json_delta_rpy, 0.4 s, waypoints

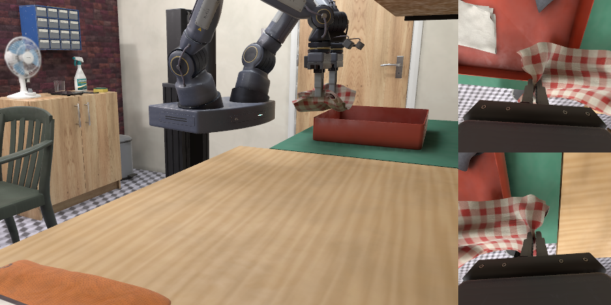R 489 -57 169, 3 0 -100, 27 -96 0, 6. L 439 131 169, 3 1 -100, 27 -96 0, 5. Base. Camera 1136 -1235 281, -64 74 -22, 76 65 0

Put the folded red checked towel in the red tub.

{"right": {"position": {"x": 18.4, "y": 147.3, "z": -18.3}, "rotation": {"roll": 1.9, "pitch": -6.3, "yaw": -0.8}, "grip": 0.00}, "left": {"position": {"x": 20.4, "y": 147.2, "z": -17.6}, "rotation": {"roll": 1.6, "pitch": -6.2, "yaw": -0.8}, "grip": 0.00}, "base": {"forward": 0.0, "left": -0.1, "turn_left": 0.0}}
